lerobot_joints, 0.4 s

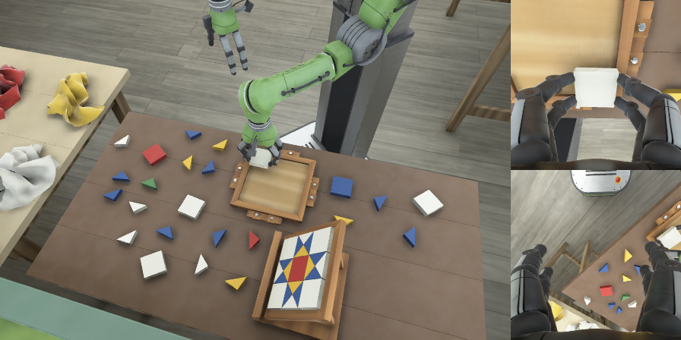R joints -26 -39 88 62 123 143 60, 386 -45 239, 0 0 -100, 0 100 0, 126, tips 18 -74 147, 18 74 147, -18 74 147, -18 -74 147. L joints 1 -20 41 71 144 111 -83, 422 204 49, 0 0 -100, 70 -71 0, 52, tips 18 34 146, 18 -34 146, -18 -34 146, -18 34 146. Torso joints 846. Base. Camera 698 744 914, -23 -49 -84, -87 49 -4
{"right_j1.pos": -26.4, "right_j2.pos": -39.4, "right_j3.pos": 87.6, "right_j4.pos": 62.4, "right_j5.pos": 123.4, "right_j6.pos": 143.5, "right_j7.pos": 59.9, "right_grip.pos": 100, "right_thumb_x.pos": 18.4, "right_thumb_y.pos": -73.8, "right_thumb_z.pos": 146.7, "right_index_x.pos": 18.4, "right_index_y.pos": 73.6, "right_index_z.pos": 146.7, "right_middle_x.pos": -18.4, "right_middle_y.pos": 73.6, "right_middle_z.pos": 146.7, "right_ring_x.pos": -18.4, "right_ring_y.pos": -73.6, "right_ring_z.pos": 146.7, "left_j1.pos": 1.2, "left_j2.pos": -20.3, "left_j3.pos": 41.0, "left_j4.pos": 70.6, "left_j5.pos": 143.9, "left_j6.pos": 111.3, "left_j7.pos": -82.9, "left_grip.pos": 42, "left_thumb_x.pos": 18.4, "left_thumb_y.pos": 33.9, "left_thumb_z.pos": 146.1, "left_index_x.pos": 18.4, "left_index_y.pos": -34.4, "left_index_z.pos": 146.1, "left_middle_x.pos": -18.4, "left_middle_y.pos": -34.3, "left_middle_z.pos": 146.1, "left_ring_x.pos": -18.4, "left_ring_y.pos": 34.0, "left_ring_z.pos": 146.2, "t1.pos": 845.9, "forward.pos": 0.0, "left.pos": 0.0, "turn_left.pos": 0.0}

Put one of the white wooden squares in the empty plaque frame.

{"right_j1.pos": -26.4, "right_j2.pos": -39.5, "right_j3.pos": 87.6, "right_j4.pos": 62.4, "right_j5.pos": 123.4, "right_j6.pos": 143.5, "right_j7.pos": 59.9, "right_grip.pos": 100, "right_thumb_x.pos": 18.4, "right_thumb_y.pos": -73.8, "right_thumb_z.pos": 146.7, "right_index_x.pos": 18.4, "right_index_y.pos": 73.6, "right_index_z.pos": 146.7, "right_middle_x.pos": -18.4, "right_middle_y.pos": 73.6, "right_middle_z.pos": 146.7, "right_ring_x.pos": -18.4, "right_ring_y.pos": -73.6, "right_ring_z.pos": 146.7, "left_j1.pos": 1.1, "left_j2.pos": -19.2, "left_j3.pos": 39.5, "left_j4.pos": 69.6, "left_j5.pos": 144.9, "left_j6.pos": 109.2, "left_j7.pos": -81.8, "left_grip.pos": 30, "left_thumb_x.pos": 18.4, "left_thumb_y.pos": 23.1, "left_thumb_z.pos": 143.8, "left_index_x.pos": 18.4, "left_index_y.pos": -19.4, "left_index_z.pos": 143.1, "left_middle_x.pos": -18.4, "left_middle_y.pos": -19.3, "left_middle_z.pos": 143.2, "left_ring_x.pos": -18.4, "left_ring_y.pos": 19.0, "left_ring_z.pos": 143.2, "t1.pos": 845.9, "forward.pos": 0.0, "left.pos": 0.0, "turn_left.pos": 0.0}
